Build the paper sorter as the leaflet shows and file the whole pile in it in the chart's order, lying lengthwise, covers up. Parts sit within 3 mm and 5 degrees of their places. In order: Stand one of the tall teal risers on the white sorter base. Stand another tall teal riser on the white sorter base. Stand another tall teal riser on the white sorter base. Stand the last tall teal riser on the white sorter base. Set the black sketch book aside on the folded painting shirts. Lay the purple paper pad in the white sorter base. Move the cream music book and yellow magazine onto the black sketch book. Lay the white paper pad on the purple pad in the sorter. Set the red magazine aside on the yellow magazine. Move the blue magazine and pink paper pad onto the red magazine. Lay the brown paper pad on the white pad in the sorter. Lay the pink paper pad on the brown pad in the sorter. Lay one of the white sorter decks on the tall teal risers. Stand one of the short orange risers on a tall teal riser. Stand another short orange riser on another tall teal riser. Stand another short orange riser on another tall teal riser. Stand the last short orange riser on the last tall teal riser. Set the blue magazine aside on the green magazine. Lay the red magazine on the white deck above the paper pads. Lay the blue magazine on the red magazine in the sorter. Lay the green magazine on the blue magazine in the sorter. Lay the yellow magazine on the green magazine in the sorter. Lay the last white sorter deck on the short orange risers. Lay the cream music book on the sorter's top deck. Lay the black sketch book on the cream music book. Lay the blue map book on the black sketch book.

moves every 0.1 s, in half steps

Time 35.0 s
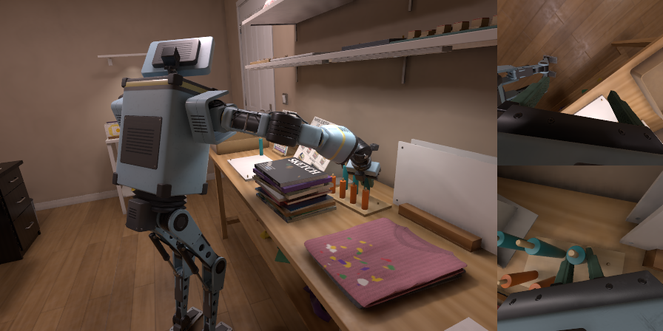C519 R611618514538582544576500435023e523546464 L396566667500600500556500583110e322529668

R500460500500502500500
R497436500500504500500e480494483
R492418501500506500500e480496480
R485406504500506500500e472494477
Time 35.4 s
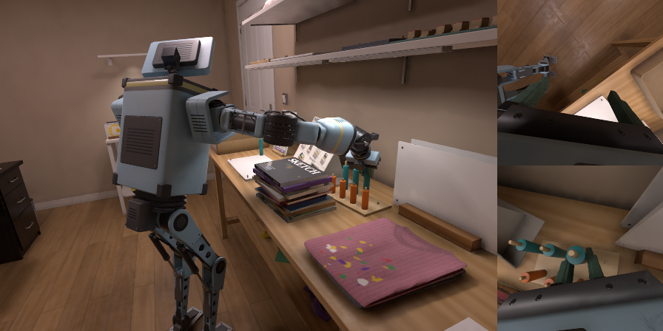C519 R610605514539582542574500433023e519545461 L396566667500600500556500583110e322529668

R476402505500508500500
R461416506499508502500
R446426512502508501500
R430450523502510501500
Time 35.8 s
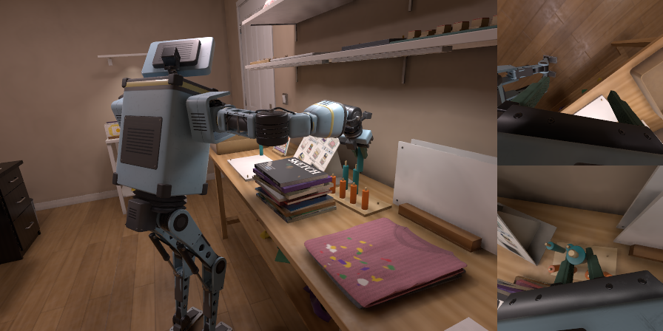C519 R602586516542582540569500428023e512542455 L396566667500600500556500583110e322529668

R420464537500510500500e462494474
R421476555500510500500e476498485
R427486570502510501500e494494495
R434498581500510503500e516494512
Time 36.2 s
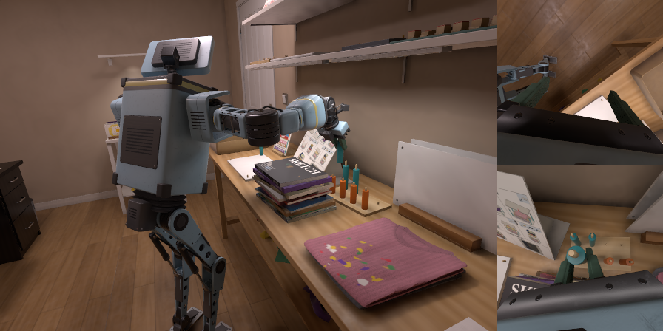C519 R585581527545581536563500422023e507540451 L396566667500600500556500583110e322529668

R442498587499512502500e531494518
R448504589499512502500e546496529
R451504591500512500500e556496539
R451512591500512500500e565498554
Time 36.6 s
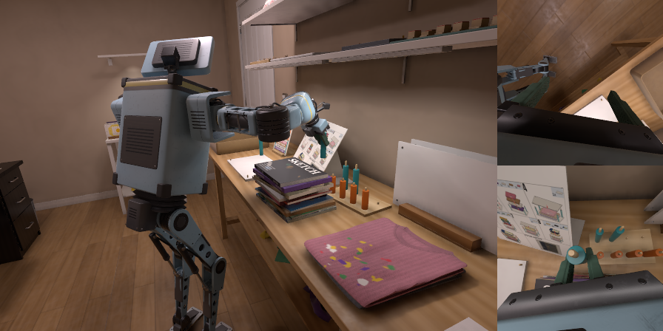C519 R573581546548582532556500417023e516539458 L396566667500600500556500583110e322529668

R453512592500512500500e571500566
R453516592500512500500
R453522590500512500500
R453522590500512500500
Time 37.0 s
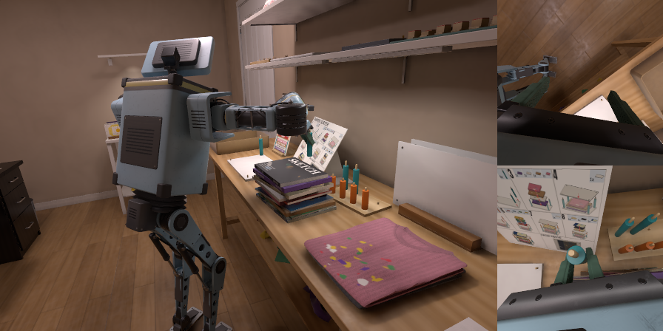C519 R564584564551582528549500413023e532539474 L396566667500600500556500583110e322529668

R453526590500510500500
R454530588500510500500
R455532586500510500500e545512619
R453534585500510500500e536512622
